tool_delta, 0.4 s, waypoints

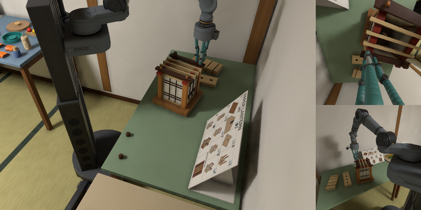R 227 739 1129, 0 100 0, -88 -1 -47, 21. Base. Camera 999, 0 69 73, 100 0 0

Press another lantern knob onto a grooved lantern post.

R501500512501500500479 B500500500
